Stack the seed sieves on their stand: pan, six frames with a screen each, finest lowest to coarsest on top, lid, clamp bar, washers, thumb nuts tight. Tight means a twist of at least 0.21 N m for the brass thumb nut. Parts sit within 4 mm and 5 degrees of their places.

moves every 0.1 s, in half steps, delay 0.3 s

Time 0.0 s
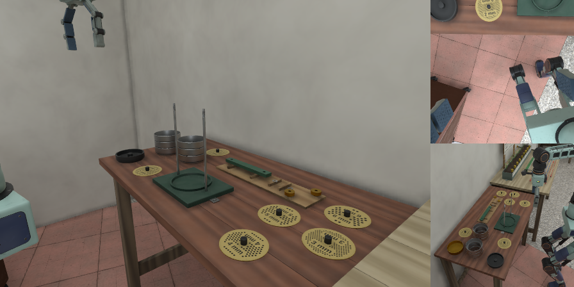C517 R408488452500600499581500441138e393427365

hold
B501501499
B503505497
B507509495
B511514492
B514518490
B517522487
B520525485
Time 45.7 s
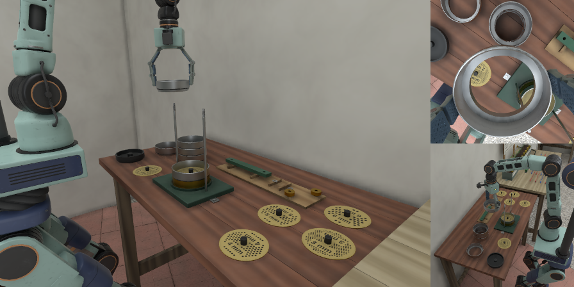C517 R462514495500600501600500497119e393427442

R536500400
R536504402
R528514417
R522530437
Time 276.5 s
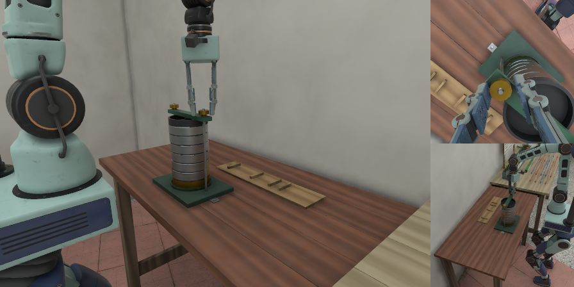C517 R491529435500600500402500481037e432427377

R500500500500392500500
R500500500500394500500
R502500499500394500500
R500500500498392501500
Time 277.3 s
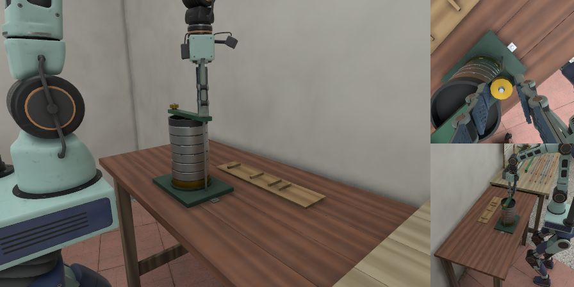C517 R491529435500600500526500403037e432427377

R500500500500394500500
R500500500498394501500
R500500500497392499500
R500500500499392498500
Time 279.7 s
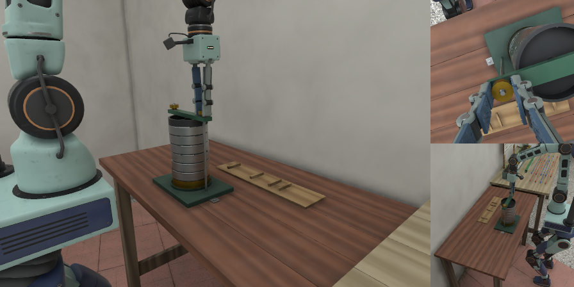C517 R491529435500600500445500584028e432427377

R500500500500564500500
R500500500500592500500
R500500500500600500500
R500500500502602499500
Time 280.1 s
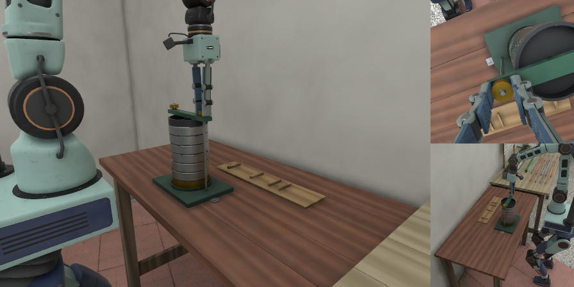C517 R491529435500600500451500587028e432427377

R500500500502602499500
R501500497500602500500
R501500497500600500500
R500500496502602499500
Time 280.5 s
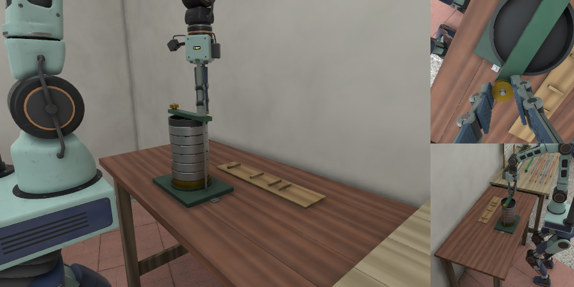C517 R491529435500600500522500598028e432427377

R500500496502604499500
R498500497502602499500
R497500495500602500500
R497500495500602500500
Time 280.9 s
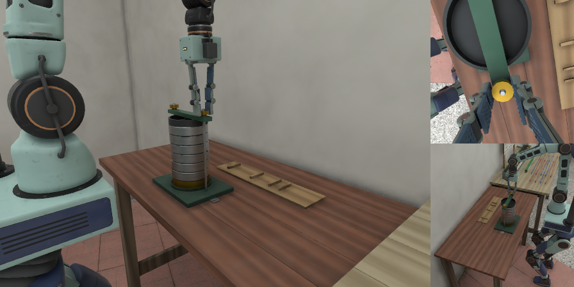C517 R491529435500600500584500555028e432427377

R497500495501602502500
R495500496501602502500
R495500496500602500500
R495500496501602502500
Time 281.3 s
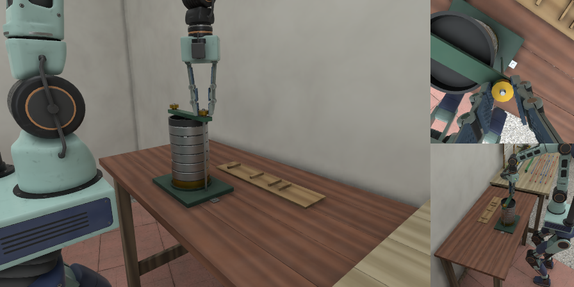C517 R491529435500600500598500480028e432427377

R493500497501600502500
R493500497501602502500
R493500497501602502500
R492500498501604502500
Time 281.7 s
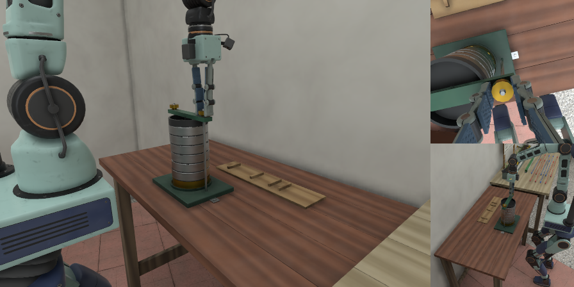C517 R491529435501600500556500417028e432427377

R493500500501604502500
R493500500501578502500
R493500500501536502500
hold
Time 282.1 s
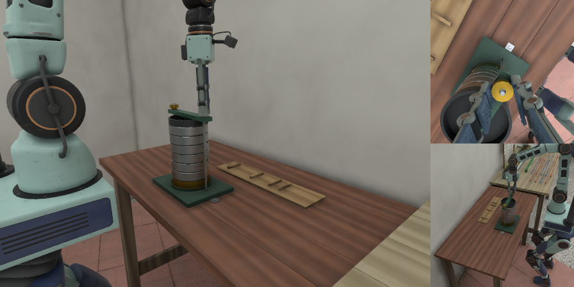C517 R491529435501600499481500402028e432427377

R493500500501502502500
hold
R494500501501518502500
R494500501503546501500
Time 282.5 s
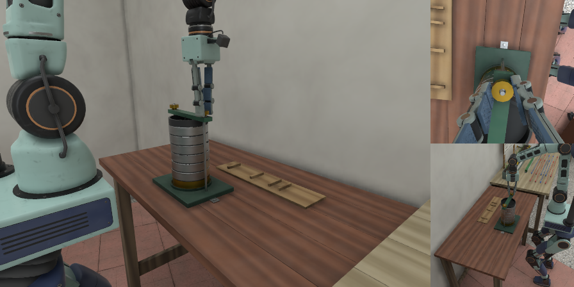C517 R491529435500600499448500414028e433427377

R494500501503550501500
R494500501501526502500
hold
hold
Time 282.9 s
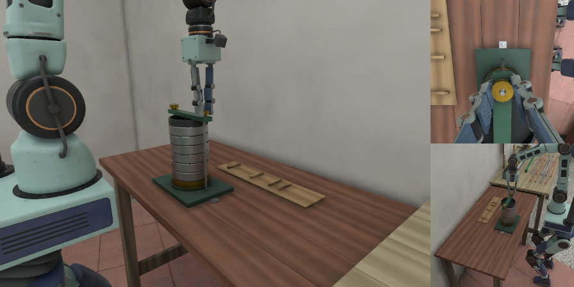C517 R491529435500600499435500424028e432427377

R494500501501532502500
R494500501501558502500
R494500501501542502500
hold
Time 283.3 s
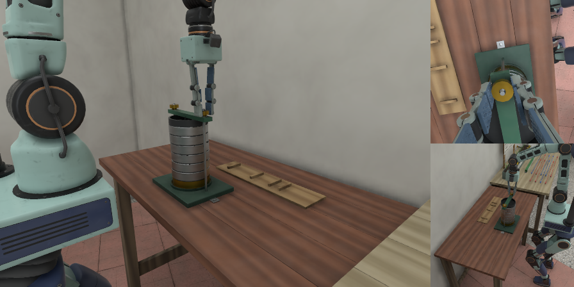C517 R491529435500600500426500432028e432427377

hold
R496500498500534500500
R496500498500558500500
R496500498500542500500
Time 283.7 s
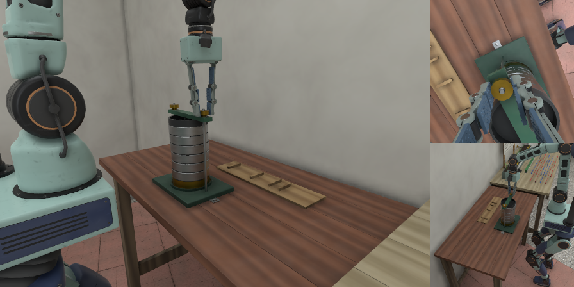C517 R491529435500600500411500455028e432427377

hold
hold
R497500499501500502500
hold
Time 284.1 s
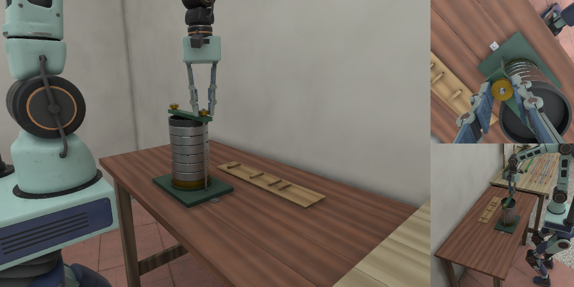C517 R491529435501600500402501480028e432427377

hold
R497500499498530501500
R497500499498556501500
R497500499500544500500
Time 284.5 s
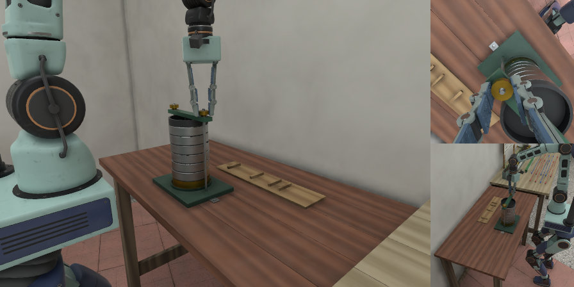C517 R491529435500600501402500482028e432427377

hold
hold
hold
R497500499500502500513
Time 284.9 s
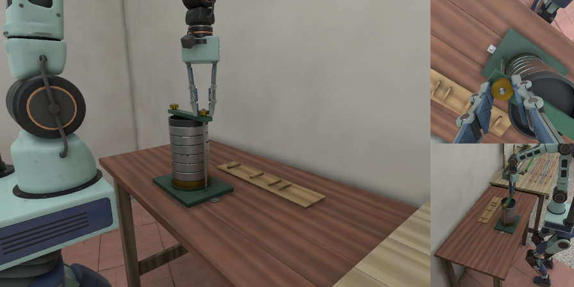C517 R491529435500600500400500508029e432427377

hold
hold
hold
hold
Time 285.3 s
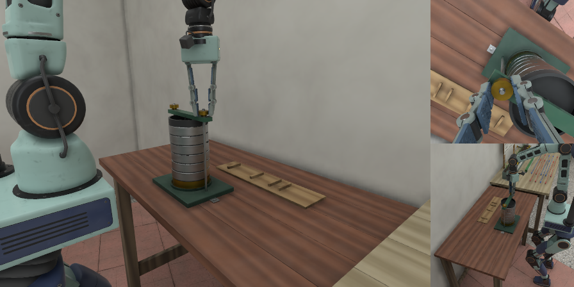C517 R491529435500600500400500510031e432427377

hold
R500500500500476500500
R500500500500436500500
R500500500498408501500
R500500500498398501500
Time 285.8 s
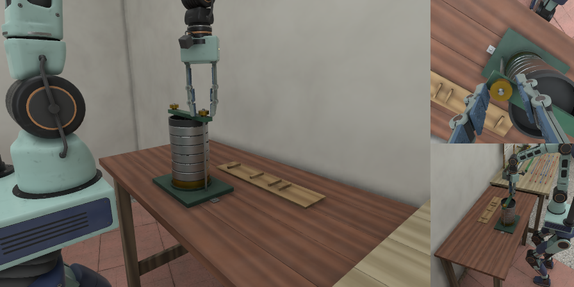C517 R491529435500600500400500510042e432427377

R500500500500398500500
R500500500500400500500
R500500500500400500500
R500500500500398500500
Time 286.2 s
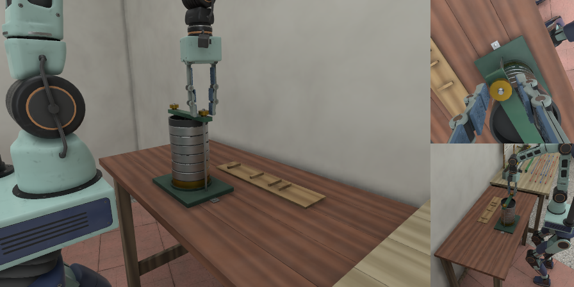C517 R491529435500600500413500450042e432427377

R499500498499400498500
R500500500499400498500
R500500500498398501500
R500500500498398501500
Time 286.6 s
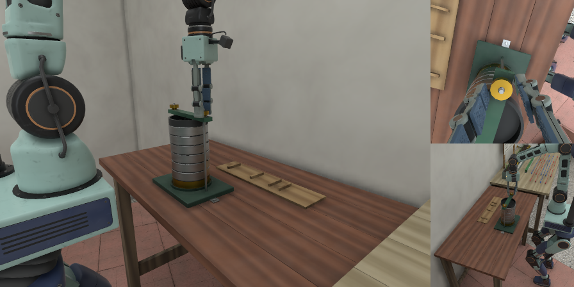C517 R491529435500600500473500404042e432427377

R500500500500398500500
R500500500500400500500
R500500500499400498500
R500500500499400498500
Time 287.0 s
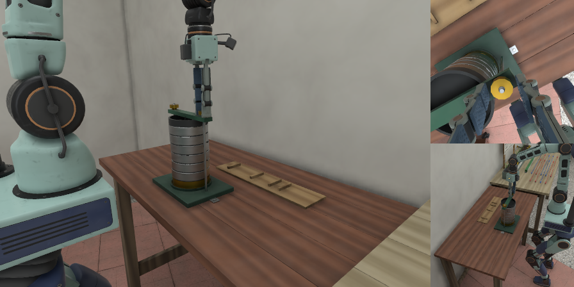C517 R491529435500600500548500412042e432427377

R500500500497398499500
R500500500498398501500
R500500500500398500500
R500500500500398500500
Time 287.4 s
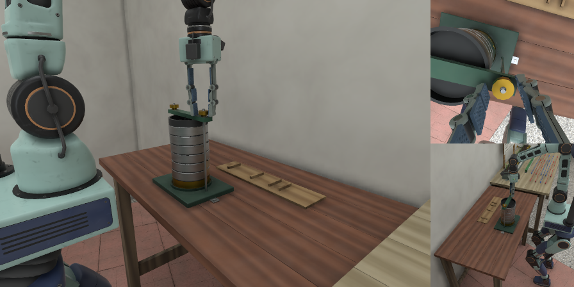C517 R491529435500600500595500470042e432427377

R500494500500422500500
R500484500500464500500
R498462501
R498440501
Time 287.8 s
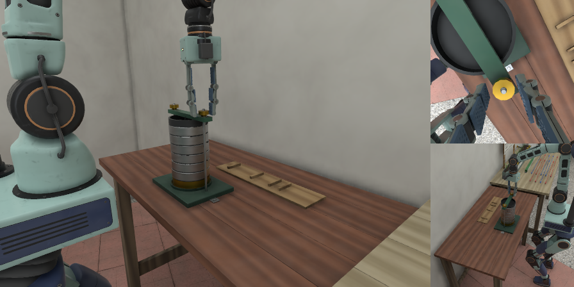C517 R491529435500600500589500546042e432427377

R494428506499496498500
R491424512500490500500
R485430521498484501500
R479442530498480501500
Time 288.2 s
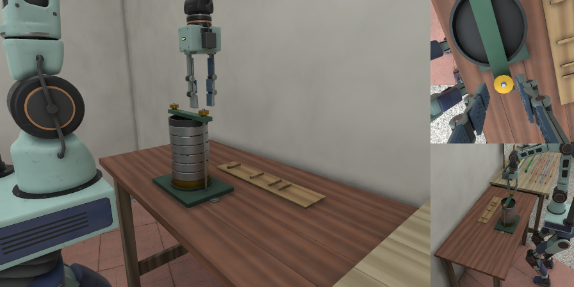C517 R490521435500600500580500560042e430426375

R472456539500474500500
R466468544500468500500
R466480547498464501500
R466490547498464501500
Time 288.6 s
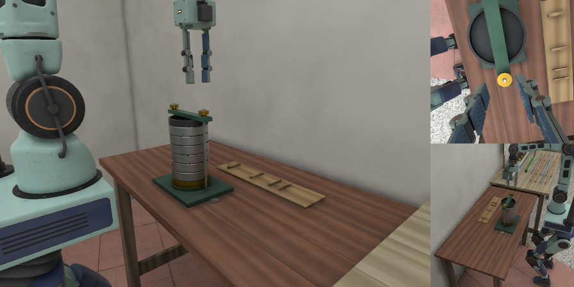C517 R487506439500600500573500569042e428426374

R468498546500466500500
R466502547503466501500
R466508547501464502500
R466518547500464500500
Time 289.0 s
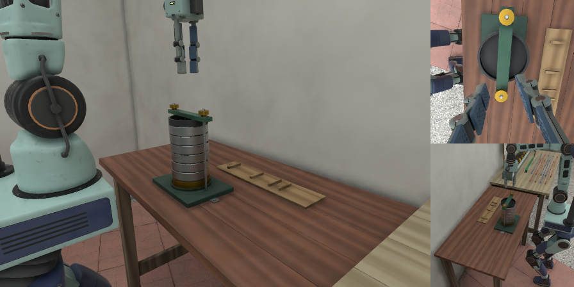C517 R480501449500600499552501585042e430426377

R468530546500468500500
R470540540500472500500
R478554533501476502500
R483566525503480501500
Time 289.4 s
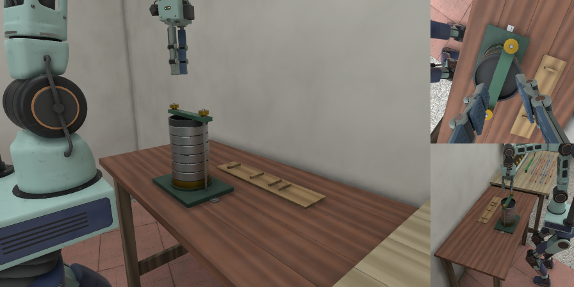C517 R472503459500600500527500596042e432427381

R489572516502488499500
R494576509502494499500e520504513
R498564504e518504510
R502542499
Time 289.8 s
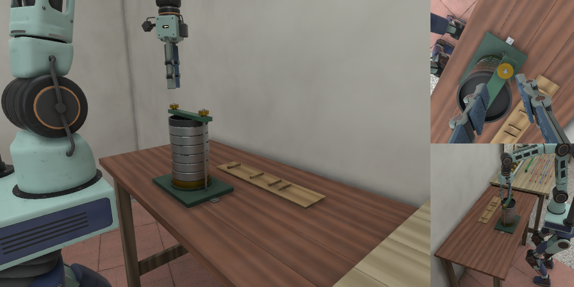C517 R466514467500600500509500600042e435428386

R500522500
R500508500500500500500
hold
hold
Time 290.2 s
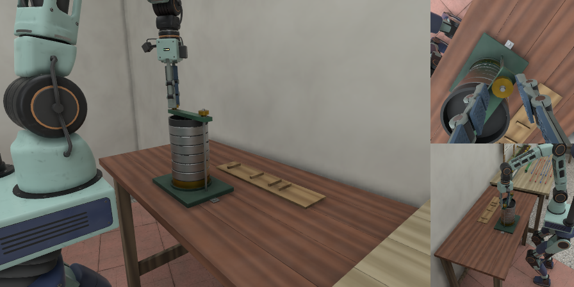C517 R465528468500600500506500600042e438429389

R500500500500500500460
R500500500500500500460
R500500500500500500460
hold
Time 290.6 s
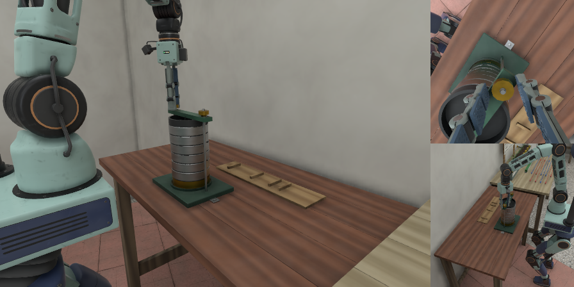C517 R465529468500600500506500600042e438429389

hold
hold
R499500498500524500500
R499500498500566500500
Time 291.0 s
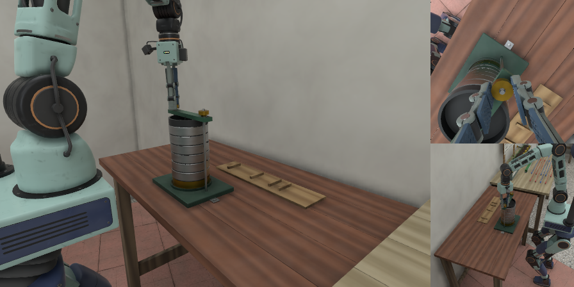C517 R465529468500600500506500600028e438429389

R499500498501594502500
R499500498501602502500
R499500498500604500500
R499500498500604500500
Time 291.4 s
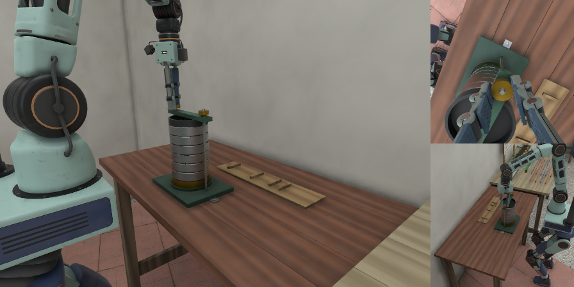C517 R465529468500600500529500596028e438429389

R499500498503604501500
R499500498503604501500
R499500498500606500500
R499500498500606500500
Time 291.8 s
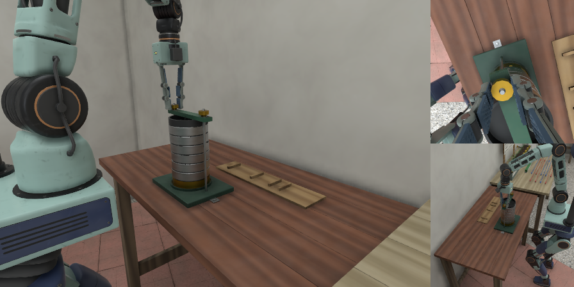C517 R465529468500600500588500548028e437429390

R499500498501604502500
R499500498501604502500
R499500498501606502500
R499500498501604502500
